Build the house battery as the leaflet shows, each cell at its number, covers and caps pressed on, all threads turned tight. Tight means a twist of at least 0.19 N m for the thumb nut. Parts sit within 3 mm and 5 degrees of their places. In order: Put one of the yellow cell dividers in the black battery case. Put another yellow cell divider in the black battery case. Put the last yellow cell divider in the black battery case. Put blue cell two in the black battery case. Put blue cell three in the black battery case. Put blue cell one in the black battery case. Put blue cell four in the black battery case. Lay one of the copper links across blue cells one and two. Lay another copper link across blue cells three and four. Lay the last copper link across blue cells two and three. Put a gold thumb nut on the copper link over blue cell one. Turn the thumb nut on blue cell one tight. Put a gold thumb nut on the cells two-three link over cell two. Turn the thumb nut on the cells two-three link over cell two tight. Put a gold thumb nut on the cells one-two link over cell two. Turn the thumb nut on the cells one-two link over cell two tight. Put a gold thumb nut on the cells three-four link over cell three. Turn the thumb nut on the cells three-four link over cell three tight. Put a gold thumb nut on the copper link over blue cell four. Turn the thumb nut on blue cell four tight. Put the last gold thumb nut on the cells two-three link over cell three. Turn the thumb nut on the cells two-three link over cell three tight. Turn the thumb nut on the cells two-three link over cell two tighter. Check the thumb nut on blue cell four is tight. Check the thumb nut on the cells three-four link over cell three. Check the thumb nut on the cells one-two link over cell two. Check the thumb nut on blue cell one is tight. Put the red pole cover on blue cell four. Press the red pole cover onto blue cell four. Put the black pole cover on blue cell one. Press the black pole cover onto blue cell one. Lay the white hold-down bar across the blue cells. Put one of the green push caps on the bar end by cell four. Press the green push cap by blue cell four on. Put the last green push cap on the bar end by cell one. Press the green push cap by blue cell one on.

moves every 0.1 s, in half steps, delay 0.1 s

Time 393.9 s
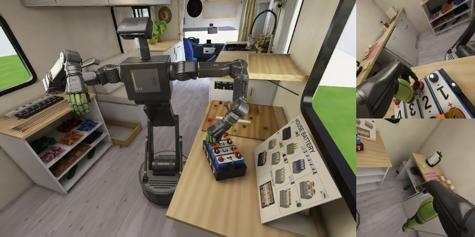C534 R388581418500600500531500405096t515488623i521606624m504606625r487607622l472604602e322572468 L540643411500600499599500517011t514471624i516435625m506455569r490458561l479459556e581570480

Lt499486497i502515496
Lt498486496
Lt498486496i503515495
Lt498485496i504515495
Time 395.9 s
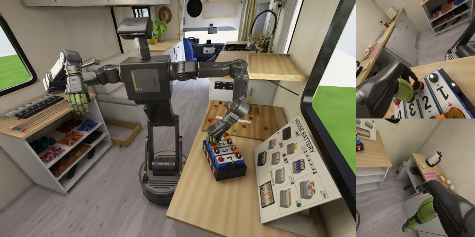C534 R388581418500600500531500405096t515488623i521606624m504606625r487607622l472604602e322572468 L540643412500600499599500517011t514471624i516435625m506455569r490458561l479459556e581570480

Lt498486496i502515496
Lt498486496i503515495
Lt498485496i503515495
Lt498484496i504515495
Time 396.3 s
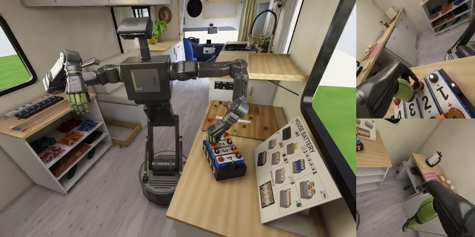C534 R388581418500600500531500405096t515488623i521606624m504606625r487607622l472604602e322572468 L540643412500600499599500517009t512470624i518437626m506455569r490458561l479459556e581570480

Lt498483496i503516495
Lt499482497i502516495
Li500516495
Lt502483497
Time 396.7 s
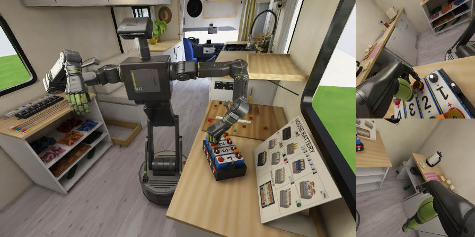C534 R388581418500600500531500405096t515488623i521606624m504606625r487607622l472604602e322572468 L540643412500600499599500517005t506468625i524440625m506455569r490458561l479459556e581570480

Lt496496500i502503500
Lt495499500i504501500
Lt495500500i505499500
Lt499502499i502497499
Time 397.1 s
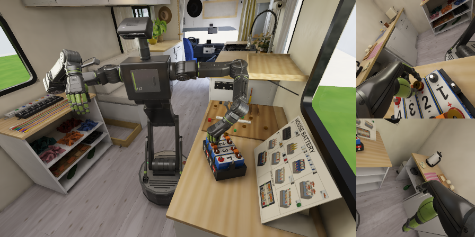C534 R388581418500600500531500405096t515488623i521606624m504606625r487607622l472604602e322572468 L540643412500600499599500517003t501466625i529441626m506455569r490458561l479459556e581570480

Lt504505499i495494499
Lt511507499i489493500
Lt513507500i487494501
Lt510502500i491499500
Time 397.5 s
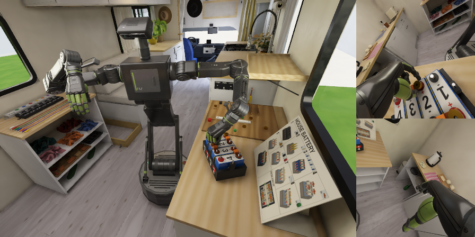C534 R388581417500600500531500405096t515488623i521606624m504606625r487607622l472604602e322572468 L540644411500600499599500517012t507472624i522434625m506455569r490458561l479459556e581570480

Lt506494499i496507499
Lt503486497i500514497
Lt502485496i501516496
Lt498486497i502515496
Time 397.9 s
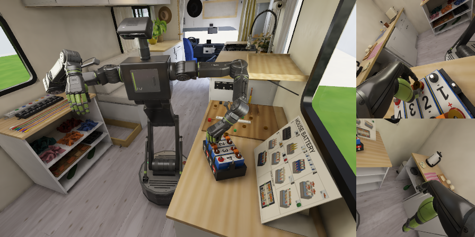C534 R388581418500600500531500405096t515488623i521606624m504606625r487607622l472604602e322572468 L540643412500600499599500517010t514470624i516436626m506455569r490458561l479459556e581570480

Li503515496
Lt497485496i504515495
Li504516495
Lt499484496i504516495
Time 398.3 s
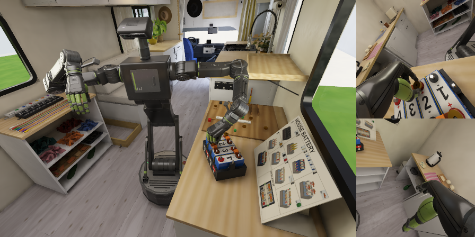C534 R388581418500600500531500405096t515488623i521606624m504606625r487607622l472604602e322572468 L540643412500600499599500517008t510470624i518437626m506455569r490458561l479459556e581570480

Lt500483497
Li501516495
Lt503483498i500516496
hold
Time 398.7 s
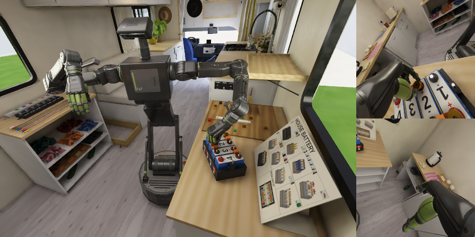C534 R388581417500600500531500405096t515488623i521606624m504606625r487607622l472604602e322572468 L540643412500600499599500517004t505467624i524440625m506455569r490458561l479459556e581570480

Lt496499500i503501500
Lt495502500i504498500
Lt497503500i503497500
Lt502505499i498495499
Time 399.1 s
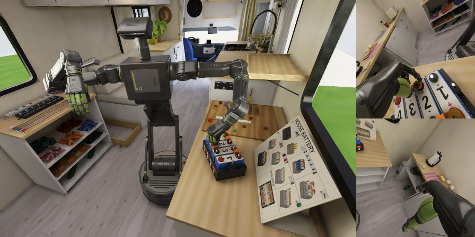C534 R388581418500600500531500405096t515488623i521606624m504606625r487607622l472604602e322572468 L540643412500600499599500517003t500466625i530441626m506455569r490458561l479459556e581570480

Lt509507499i492493499
Lt513507500i487493500
Lt512504500i489497500
L499498503t507497499i494503499
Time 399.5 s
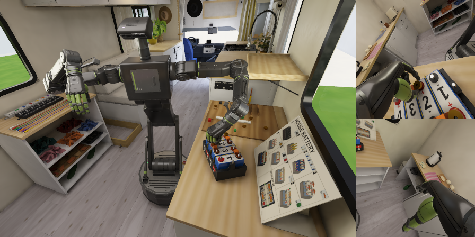C534 R388581417500600500531500405096t515488623i521606624m504606625r487607622l472604602e322572468 L540644411500600499599500517013t508472624i522434625m506455569r490458561l479459556e581570480

Lt504489498i499511498
Lt502484497i501515497
Lt498486497i501515497
Li502514496
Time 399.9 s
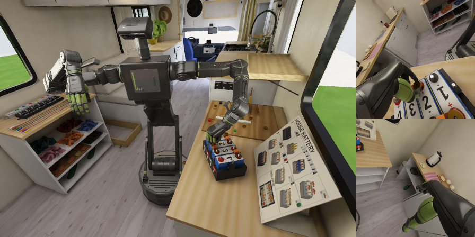C534 R388581418500600500531500405096t515488623i521606624m504606625r487607622l472604602e322572468 L540643411500600499599500517009t514470624i516437625m506455569r490458561l479459556e581570480

Lt498486496i504515495
Lt498485496
Lt498484496i504515495
Lt499484497
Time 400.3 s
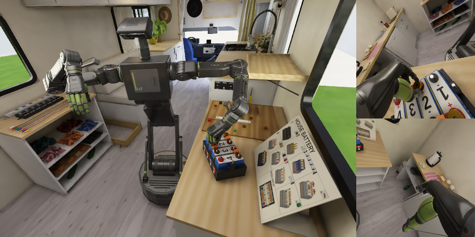C534 R388581418500600500531500405096t515488623i521606624m504606625r487607622l472604602e322572468 L540643412500600499599500517008t511469624i519438625m506455569r490458561l479459556e581570480

Lt500483497i502515495
Li501516496
Lt503483498
Lt497497500i503502500
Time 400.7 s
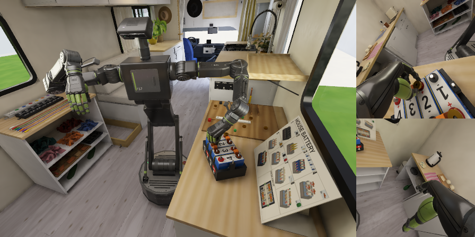C534 R388581418500600500531500405096t515488623i521606624m504606625r487607622l472604602e322572468 L540643412500600499599500517002t504466624i526441626m506455569r490458561l479459556e581570480

Lt496500500i504499500
Lt496502500i504498500
Lt499504500i500496500
Lt506506500i494493500
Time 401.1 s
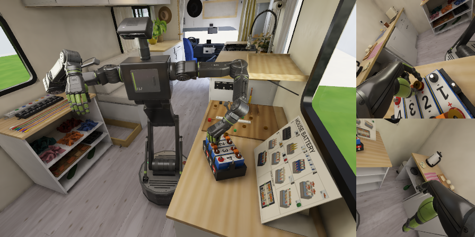C534 R388581417500600500531500405096t515488623i521606624m504606625r487607622l472604602e322572468 L540644412500600499599500517003t500466625i530441626m506455569r490458561l479459556e581570480

Lt512507500i488493500
Lt513506499i487495499
Lt509500499i492501499
Lt505492498i497508498
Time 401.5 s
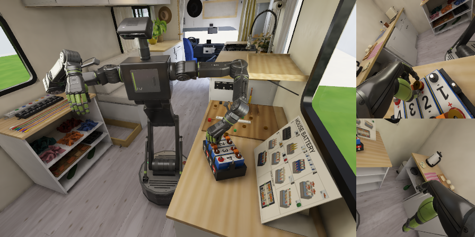C534 R388581417500600500531500405096t515488623i521606624m504606625r487607622l472604602e322572468 L540644411500600499599500517014t512474624i517433625m506455569r490458561l479459556e581570480

Lt502486497i500514497
Lt499486497i502515497
hold
Lt498486497i503514496
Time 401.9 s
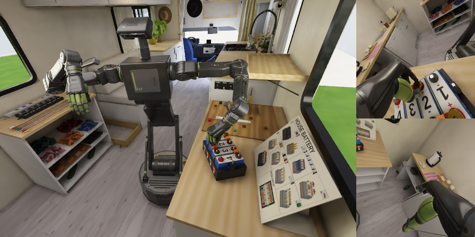C534 R388581418500600500531500405096t515488623i521606624m504606625r487607622l472604602e322572468 L540643412500600499599500517009t513470624i516437626m506455569r490458561l479459556e581570480

Li503515495
Lt498485496i504515495
Lt498484496
Lt499483497i503516496
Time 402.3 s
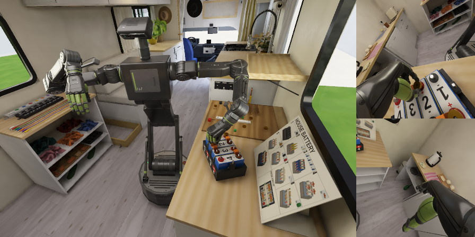C534 R388581417500600500531500405096t515488623i521606624m504606625r487607622l472604602e322572468 L540643412500600499599500517007t509469624i521438625m506455569r490458561l479459556e581570480

Lt500483497
Lt502483497i500516495
Lt497496500i502503500
Lt496499500i503500500
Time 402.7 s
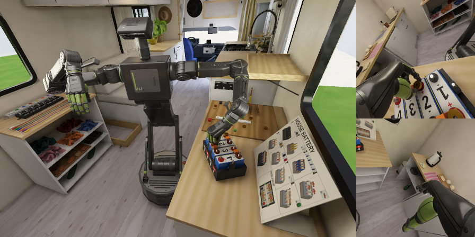C534 R388581418500600500531500405096t515488623i521606624m504606625r487607622l472604602e322572468 L540643412500600499599500517002t503466624i527442626m506455569r490458561l479459556e581570480

Lt496501500i504498500
Lt498502499i502497499
Lt504505500i497494500
Lt510507500i490493500
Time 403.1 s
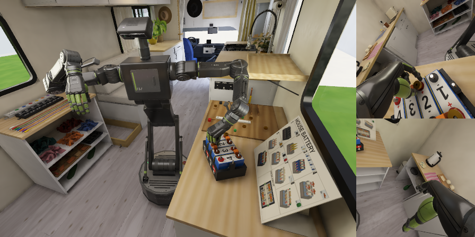C534 R388581417500600500531500405096t515488623i521606624m504606625r487607622l472604602e322572468 L540644412500600499599500517005t499467624i530440625m506455569r490458561l479459556e581570480

Lt513507500i487494500
Lt511502499i490498499
Lt506495499i495505499
Lt503488498i499512498
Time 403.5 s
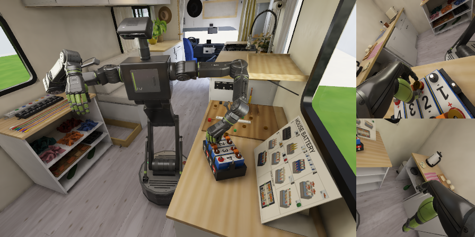C534 R388581418500600500531500405096t515488623i521606624m504606625r487607622l472604602e322572468 L540644411500600499599500517012t514472624i516434625m506455569r490458561l479459556e581570480

Lt502485497i501515497
Lt499486497i502515496
Lt498486497
Li503515495
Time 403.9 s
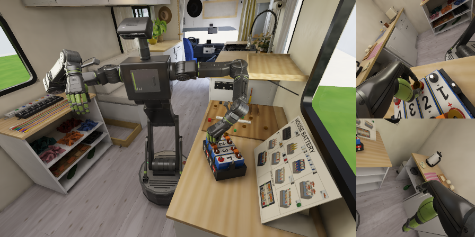C534 R388581418500600500531500405096t515488623i521606624m504606625r487607622l472604602e322572468 L540643412500600499599500517009t513470624i516437626m506455569r490458561l479459556e581570480

Lt498485496i504515495
Lt498484496i505516495
Lt498483496
Li502516496
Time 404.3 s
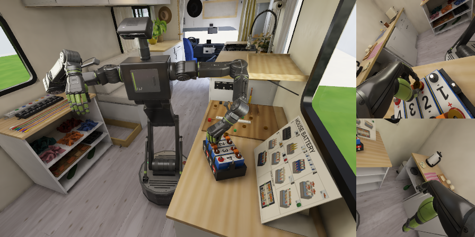C534 R388581417500600500531500405096t515488623i521606624m504606625r487607622l472604602e322572468 L540644411500600499599500517007t508468624i523438626m506455569r490458561l479459556e581570480

Lt501483497i500516495
Lt503483497
Lt496497500i502502500
Lt496500500i504498500
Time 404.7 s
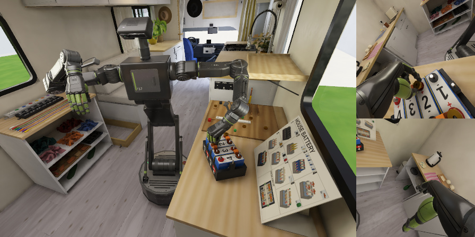C534 R388581418500600500531500405096t515488623i521606624m504606625r487607622l472604602e322572468 L540644412500600499599500517001t502465624i527443625m506455569r490458561l479459556e581570480

Lt496502500
Lt501504500i499495500
Lt507506500i493493500
Lt513507500i488493500
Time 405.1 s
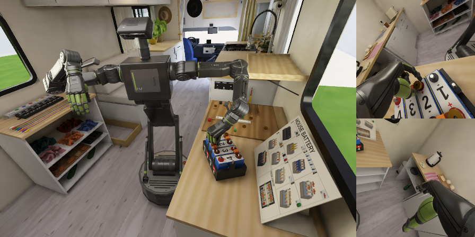C534 R388581417500600500531500405096t515488623i521606624m504606625r487607622l472604602e322572468 L540644411500600499599500517008t502469625i527437626m506455569r490458561l479459556e581570480

Lt512505500i488495500
Lt508499499i493502499
Lt504490498i498510498
Lt503485497i501515497
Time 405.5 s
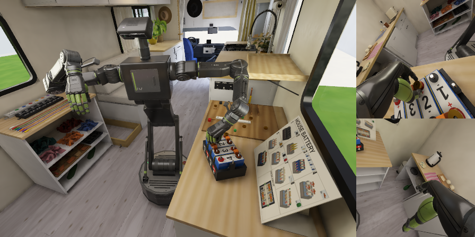C534 R388581418500600500531500405096t515488623i521606624m504606625r487607622l472604602e322572468 L540644412500600499599500517011t514471624i516435625m506455569r490458561l479459556e581570480

Lt499485497i502516497
Li502515496
Lt498486496
Lt499485496i503515495
Lt498484496
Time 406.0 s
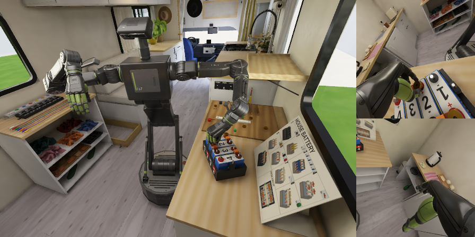C534 R388581418500600500531500405096t515488623i521606624m504606625r487607622l472604602e322572468 L540643412500600499599500517010t513470625i516437626m506455569r490458561l479459556e581570480

Li503516495
Lt499483496i503516495
hold
Lt501483497
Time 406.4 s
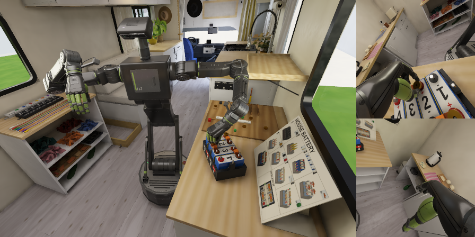C534 R388581418500600500531500405096t515488623i521606624m504606625r487607622l472604602e322572468 L540643412500600499599500517007t507469624i523439626m506455569r490458561l479459556e581570480

Lt497498500i502502500
Lt496500500i503499500
Lt496502500i504498500
Lt499503499i501497499
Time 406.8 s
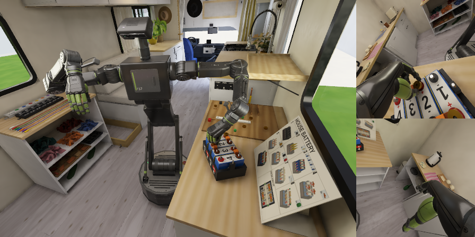C534 R388581418500600500531500405096t515488623i521606624m504606625r487607622l472604602e322572468 L540643412500600499599500517006t503468625i527439626m506455569r490458561l479459556e581570480

Lt504504500i496496500
Lt509505500i490495500
Lt511504500i489496500
L499498503t508500499i492500499
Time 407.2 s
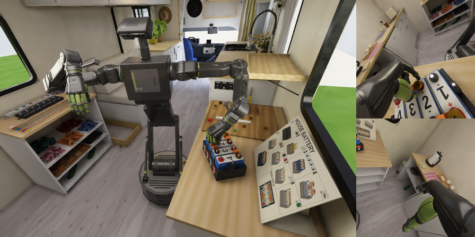C534 R388581417500600500531500405096t515488623i521606624m504606625r487607622l472604602e322572468 L540644411500600499599500517013t508473624i521434626m506455569r490458561l479459556e581570480

Lt505493499i497507499
Lt502487497i500514497
Lt502485497i502516497
Lt498486497i502515496
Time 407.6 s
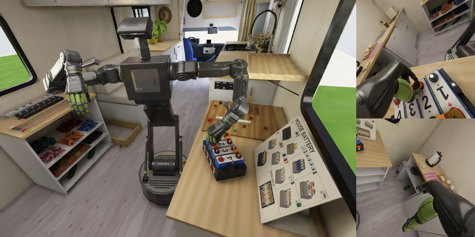C534 R388581418500600500531500405096t515488623i521606624m504606625r487607622l472604602e322572468 L540644411500600499599500517010t514470624i515436625m506455569r490458561l479459556e581570480

hold
Li503515495
hold
hold
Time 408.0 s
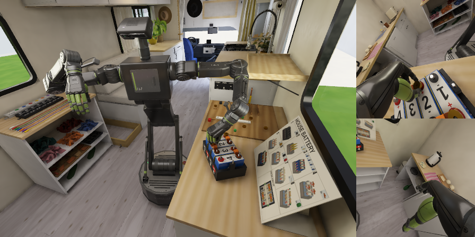C534 R388581418500600500531500405096t515488623i521606624m504606625r487607622l472604602e322572468 L540644411500600499599500517009t512470624i517437626m506455569r490458561l479459556e581570480

Lt499486496
Li502515495
Lt500485496
hold
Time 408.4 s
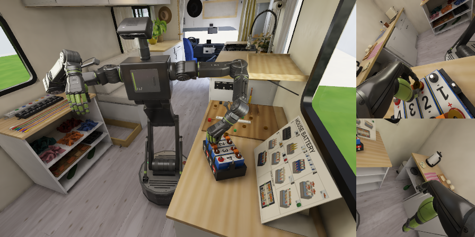C534 R388581418500600500531500405096t515488623i521606624m504606625r487607622l472604602e322572468 L540644412500600499599500517009t510470624i518437626m506455569r490458561l479459556e581570480

Lt499501500i501499500
Lt499504500i502496500
hold
Lt501503500i499498500
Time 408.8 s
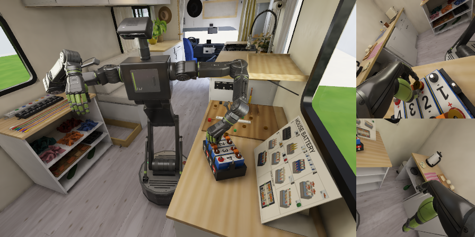C534 R388581417500600500531500405096t515488623i521606624m504606625r487607622l472604602e322572468 L540644411500600499599500517013t510473624i520434626m506455569r490458561l479459556e581570480

Lt503502500i497499500
Lt504501500i496499500
Lt504499500i497501500
Lt503495499i499505499
